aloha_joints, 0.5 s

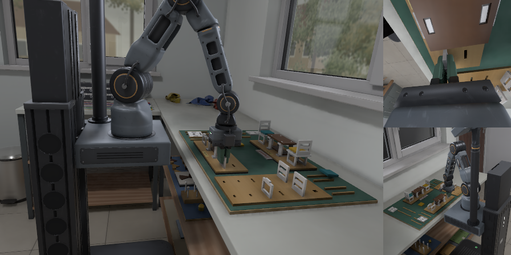R joints 22 24 135 0 21 -112, 353 -117 50, 0 0 -100, 100 0 0, 5. Torso joints 465. Base. Camera 49 -905 372, 23 94 -26, 97 -22 6
[0.379, 0.421, 2.354, 0.004, 0.366, -1.954, 0.06, 0.465, 0.000, 0.000, 0.000]

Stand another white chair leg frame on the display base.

[0.381, 0.427, 2.356, 0.016, 0.353, -1.967, 0.16, 0.465, 0.000, 0.000, 0.000]
